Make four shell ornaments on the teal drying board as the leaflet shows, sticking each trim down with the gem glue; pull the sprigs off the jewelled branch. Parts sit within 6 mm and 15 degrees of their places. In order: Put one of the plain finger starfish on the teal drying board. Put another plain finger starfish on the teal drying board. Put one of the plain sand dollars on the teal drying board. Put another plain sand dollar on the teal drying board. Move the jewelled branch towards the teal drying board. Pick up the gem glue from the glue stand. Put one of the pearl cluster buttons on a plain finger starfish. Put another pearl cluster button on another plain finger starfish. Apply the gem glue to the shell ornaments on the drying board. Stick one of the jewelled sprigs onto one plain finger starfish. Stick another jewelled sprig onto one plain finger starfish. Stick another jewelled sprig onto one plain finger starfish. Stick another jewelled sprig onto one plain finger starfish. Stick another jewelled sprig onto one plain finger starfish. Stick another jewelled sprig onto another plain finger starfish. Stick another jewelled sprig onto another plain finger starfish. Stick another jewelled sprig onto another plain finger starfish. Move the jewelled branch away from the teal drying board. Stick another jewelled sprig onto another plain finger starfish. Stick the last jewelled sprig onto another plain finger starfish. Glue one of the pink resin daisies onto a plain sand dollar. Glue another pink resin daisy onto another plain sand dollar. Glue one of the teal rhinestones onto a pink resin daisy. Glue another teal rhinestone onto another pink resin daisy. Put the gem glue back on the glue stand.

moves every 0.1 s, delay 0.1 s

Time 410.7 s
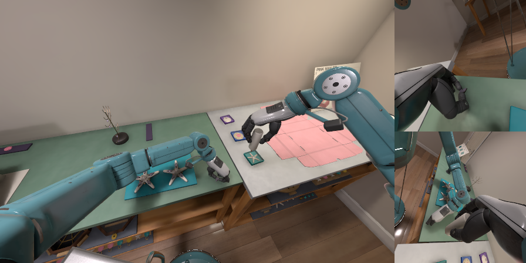C544 R548580323500600500404500528021t515527624i521564625m504562625e609565268 L524643319500600501410500544002t517467606i519443608m507457571e442586299 E510544

Lt500498499i500502499
hold
L500498500
L500494500
R494502501500501500500 L500491500
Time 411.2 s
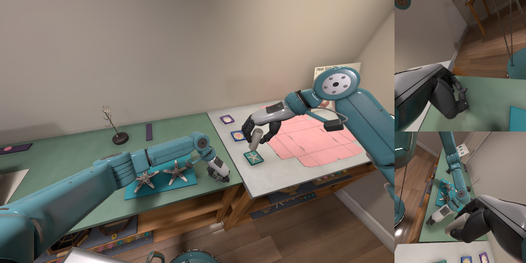C544 R548580323500600500404500528021t515527624i521564625m504562625e609565268 L524643319500600501410500544001t517466606i519443608m507457568e442586299 E510544

R487506501500503500500 L499490500
R478510502499505501500 L494486499
R471514503499507501500 L487481496
R463518504500508501500 L475480493
R457520504500510502500 L463481491
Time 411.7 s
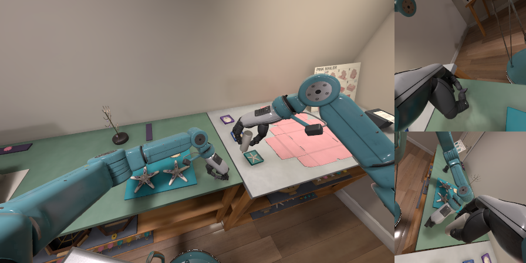C544 R540584324499600499406499534021t515527624i521564625m504562625e605568270 L521636319500600501410500544001t517466606i519443608m507457568e437584301 E510544

R453522504499511502500 L453482488499500500500
R452522505499511502500 L446482486
R452522505500511502500 L443483485
R452523504500511502500 L443484485
R453523504499511502500 L443484485e448480479
